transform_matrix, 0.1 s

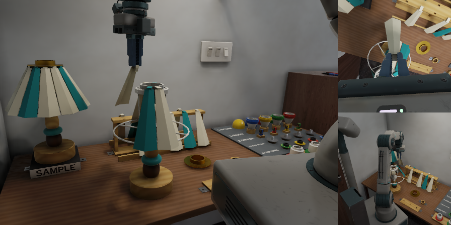R 471 341 1120, 2 1 -100, 60 -80 0, 11. Base. Camera -206 389 1157, 94 -21 -26, -21 -98 2
matrix: 0.798 0.602 0.019 0.471 0.602 -0.799 0.013 0.341 0.023 0.001 -1.000 1.120; gripper: 0.011
base: 0.000 0.000 0.000

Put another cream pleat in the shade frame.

matrix: 0.748 0.663 0.012 0.429 0.663 -0.748 0.008 0.346 0.015 0.002 -1.000 1.119; gripper: 0.008
